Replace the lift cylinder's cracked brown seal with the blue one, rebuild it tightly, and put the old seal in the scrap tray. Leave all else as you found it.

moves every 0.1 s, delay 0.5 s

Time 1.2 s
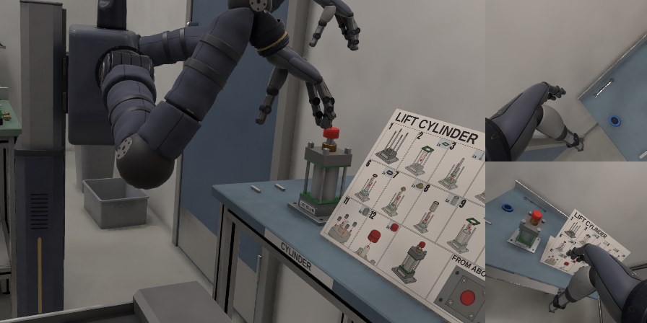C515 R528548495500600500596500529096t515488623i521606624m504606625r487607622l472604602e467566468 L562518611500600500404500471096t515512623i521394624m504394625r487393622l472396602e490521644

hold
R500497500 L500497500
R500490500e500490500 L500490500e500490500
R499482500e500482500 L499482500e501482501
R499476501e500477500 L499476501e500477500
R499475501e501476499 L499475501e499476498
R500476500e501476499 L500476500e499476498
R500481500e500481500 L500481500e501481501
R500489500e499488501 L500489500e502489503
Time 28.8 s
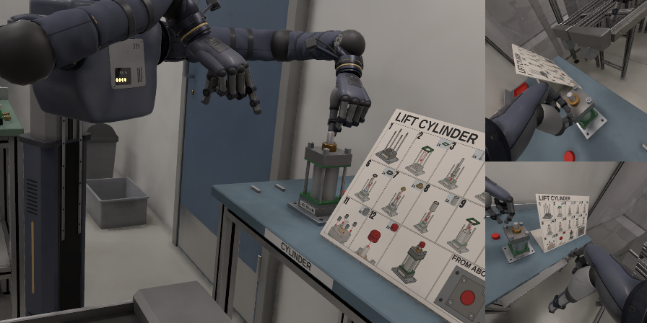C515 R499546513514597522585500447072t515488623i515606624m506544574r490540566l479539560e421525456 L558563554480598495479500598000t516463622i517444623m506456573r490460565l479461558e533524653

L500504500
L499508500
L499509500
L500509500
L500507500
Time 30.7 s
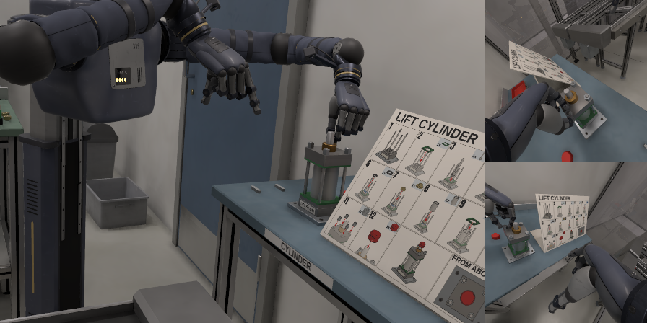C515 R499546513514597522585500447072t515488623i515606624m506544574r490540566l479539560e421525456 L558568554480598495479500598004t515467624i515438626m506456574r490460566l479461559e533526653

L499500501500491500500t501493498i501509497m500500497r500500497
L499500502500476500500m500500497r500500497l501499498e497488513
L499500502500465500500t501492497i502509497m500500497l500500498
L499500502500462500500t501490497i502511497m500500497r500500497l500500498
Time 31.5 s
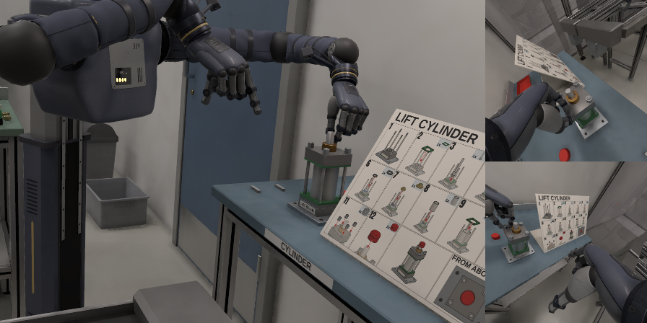C515 R499546513514597522585500447072t515488623i515606624m506544574r490540566l479539560e421525456 L558568554481598491457500590001t515464624i516440625m506456570r490460562l479460556e532522657

L498500501501449500500r499499498
L498500501501445500500m500499498l500499499
L498500501500442500500e502497444
L498500501500442500500i503516494r500498499e497492442
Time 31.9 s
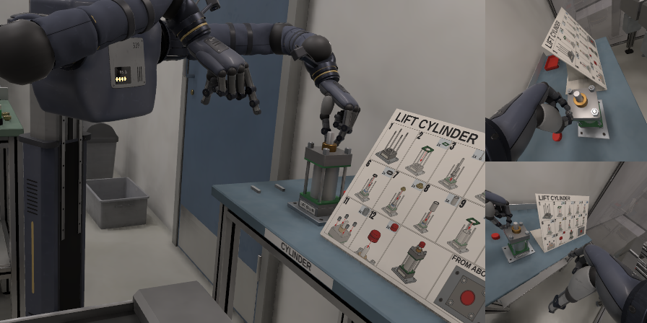C515 R499547512514597522585500447072t515488623i515606624m506544574r490540566l479539560e421525456 L558568554488598483418500557000t514463624i516440626m506456566r491460559l479460553e532519657

L498500501501459500500e494487456
L499500501501483500500
hold
hold
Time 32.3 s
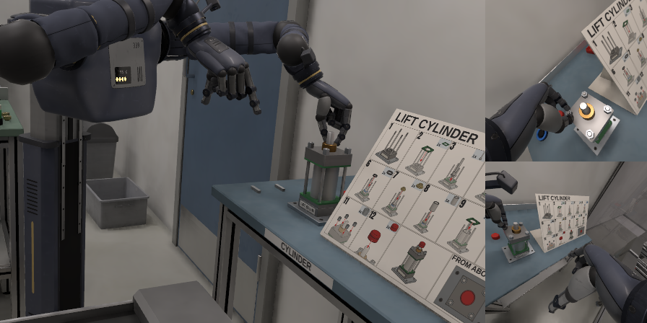C515 R499546512514597522585500447072t515488623i515606624m506544574r490540566l479539560e421525456 L558568554503598479401500485000t515463624i516441625m506456563r490459557l478459551e535517641

hold
hold
L501499502500512500500t501490497i501510497
L502498502500525500500t500498499i500503499
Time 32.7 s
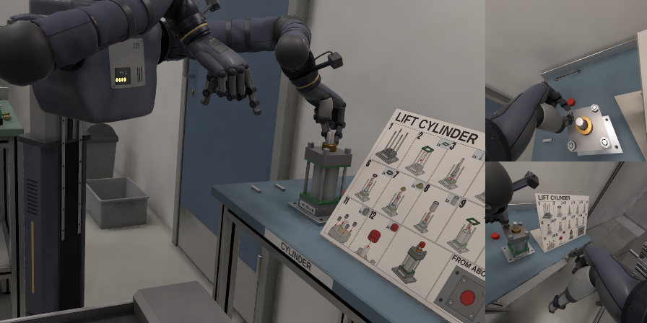C515 R499547512514597522585500447072t515488623i515606624m506544574r490540566l479539560e421525456 L558568554514598484426500433001t515464624i516441625m506455563r490457556l478458551e534514624

L502497502500537500500t500501500i500499500
L502496501500546500500t500502500i500498500e501498547
L502496501500550500500t499503500i500497500e499502551
L501497500499551500500i500497500e497507549
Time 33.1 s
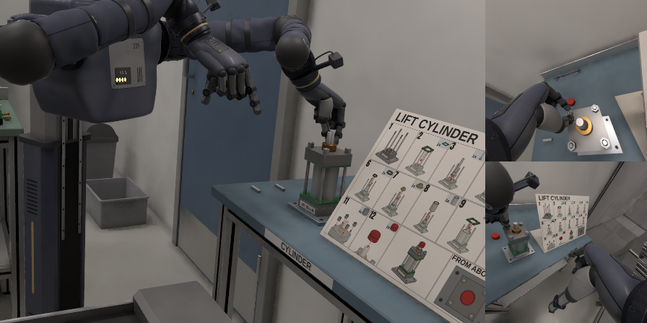C515 R499546512514597522585500447072t515488623i515606624m506544574r490540566l479539560e421525456 L558568554514598484425500434001t516464624i517441625m506455563r490457556l478458551e534514626

L501499500499551500500i500498500
L501499499499549500500t500502500m500502503r500502504l501502502e494504533
L501500499498545500500i499499500m500501503r500501504l501503503
L501499499498541499500t500501500m500501508r500502507l500501504
